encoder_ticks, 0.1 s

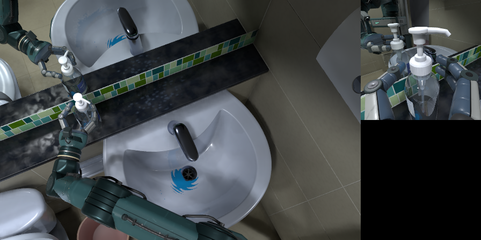R joints 36 -31 87 56 75 -80 55, 625 -335 1008, 23 -97 1, -97 -23 0, 45, tips 0 -31 122, 10 29 123, -10 29 123. Torso joints 772. Camera 263 -39 1947, 8 -36 -93, -94 -34 5
2456,1692,3041,2683,2906,1137,2670,45,0,-31,122,10,29,123,-10,29,123,772

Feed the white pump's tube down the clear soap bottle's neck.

2456,1689,3039,2687,2907,1135,2672,47,0,-31,122,10,30,123,-10,30,123,772
